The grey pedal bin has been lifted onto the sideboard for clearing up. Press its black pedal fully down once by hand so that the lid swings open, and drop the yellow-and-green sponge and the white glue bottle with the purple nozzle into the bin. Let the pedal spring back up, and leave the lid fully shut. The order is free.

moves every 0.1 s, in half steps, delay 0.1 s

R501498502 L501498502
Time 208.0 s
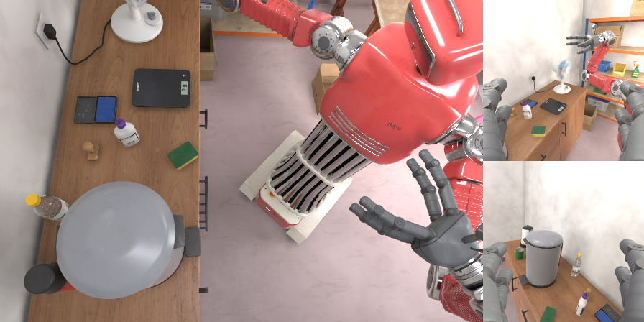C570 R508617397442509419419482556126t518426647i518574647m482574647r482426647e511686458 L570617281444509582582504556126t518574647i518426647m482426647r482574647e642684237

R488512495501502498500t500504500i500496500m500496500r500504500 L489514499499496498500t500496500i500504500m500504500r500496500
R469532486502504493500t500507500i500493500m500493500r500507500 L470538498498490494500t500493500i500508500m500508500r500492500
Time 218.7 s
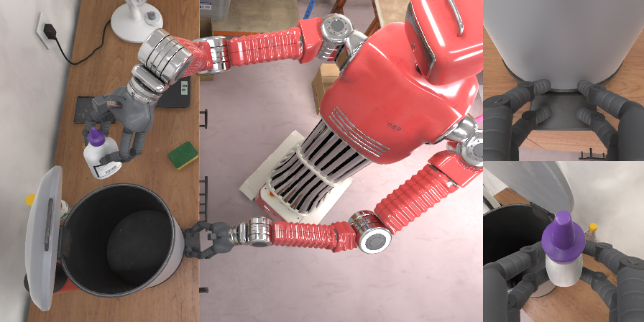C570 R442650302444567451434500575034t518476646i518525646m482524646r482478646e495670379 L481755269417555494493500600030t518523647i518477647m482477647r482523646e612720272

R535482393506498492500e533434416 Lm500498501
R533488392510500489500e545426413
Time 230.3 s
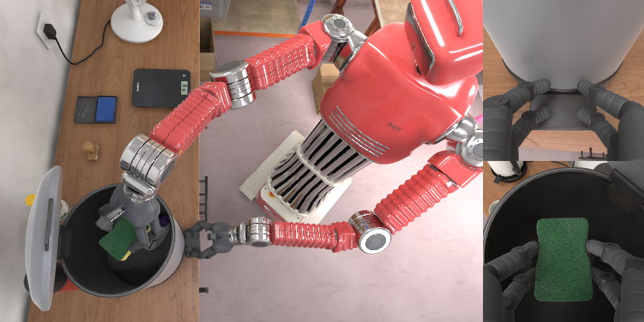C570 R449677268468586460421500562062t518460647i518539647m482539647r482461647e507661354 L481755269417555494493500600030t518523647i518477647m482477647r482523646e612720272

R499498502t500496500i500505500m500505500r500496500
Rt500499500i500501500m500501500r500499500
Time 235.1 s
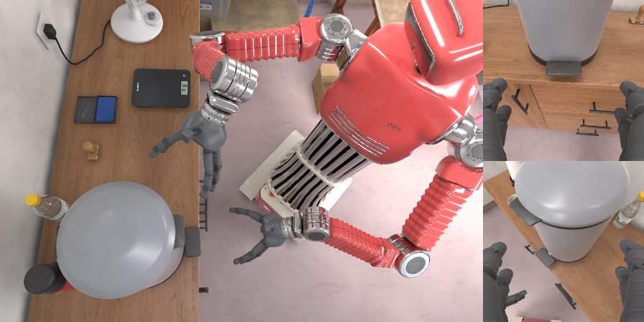C570 R479667301458573447422500562126t519426647i518574647m482574647r482426647e492678393 L516732271417556494493500600126t518574647i518426647m482426647r482574647e641724255

hold
hold
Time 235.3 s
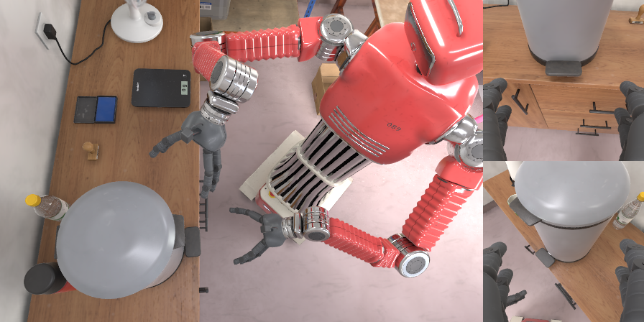C570 R479667301458573447422500562126t519426647i518574647m482574647r482426647e492678393 L516732271417556494493500600126t518574647i518426647m482426647r482574647e641724255

hold
hold
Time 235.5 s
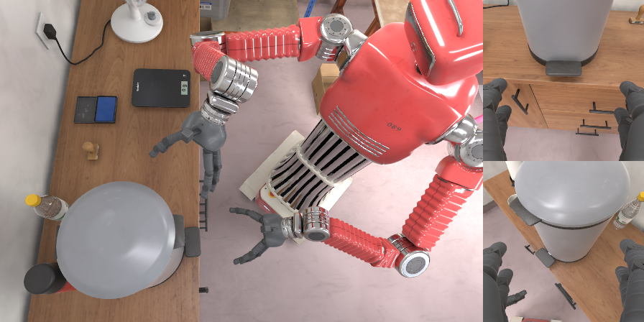C570 R479667301458573447422500562126t519426647i518574647m482574647r482426647e492678393 L516732271417556494493500600126t518574647i518426647m482426647r482574647e641724255

done
